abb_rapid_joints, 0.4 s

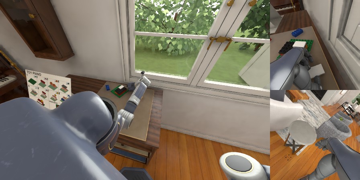R joints -13 69 42 96 -102 -115 46, 365 -417 1054, 2 -1 -100, -65 -76 -1, 96, tips 15 -12 123, 21 106 124, 4 106 125, -13 107 122, -28 104 102. L joints 33 40 -13 60 -34 -84 114, 523 573 807, 39 27 -88, 60 -80 2, 27, tips 16 -18 107, 16 -76 108, 6 -44 74, -9 -40 66, -21 -39 59. Torso joints 543. Base. Head 48 43. Camera 89 63 1409, 48 55 -68, 75 -67 0
T_ROB_R: MoveAbsJ [-13.2,68.6,42.1,96.2,-101.9,-114.8,46.3], vmax, fine, tool0;
T_ROB_R: g_MoveTo 96.0;
T_ROB_R: Set_thumb [14.9,-12.0,123.1];
T_ROB_R: Set_index [21.1,105.7,124.2];
T_ROB_R: Set_middle [3.9,106.3,125.3];
T_ROB_R: Set_ring [-12.6,106.7,121.6];
T_ROB_R: Set_little [-28.1,104.4,102.2];
T_ROB_L: MoveAbsJ [33.3,39.6,-12.9,60.2,-33.8,-84.3,113.8], vmax, fine, tool0;
T_ROB_L: g_MoveTo 26.5;
T_ROB_L: Set_thumb [16.2,-18.1,106.6];
T_ROB_L: Set_index [16.1,-75.5,108.1];
T_ROB_L: Set_middle [6.3,-43.8,74.0];
T_ROB_L: Set_ring [-9.5,-40.2,65.6];
T_ROB_L: Set_little [-20.9,-38.7,59.4];
Set_torso [542.6];
Set_base [0.0,0.0,0.0];
Set_head [48.3,43.0];

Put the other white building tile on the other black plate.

T_ROB_L: MoveAbsJ [33.3,39.2,-12.9,59.2,-33.9,-83.1,114.4], vmax, fine, tool0;
T_ROB_L: Set_thumb [16.2,-18.6,106.5];
T_ROB_L: Set_index [15.8,-75.0,108.0];
T_ROB_L: Set_middle [6.3,-43.8,74.1];
T_ROB_L: Set_ring [-9.5,-39.5,65.5];
T_ROB_L: Set_little [-20.6,-38.6,59.4];
Set_head [48.1,43.0];
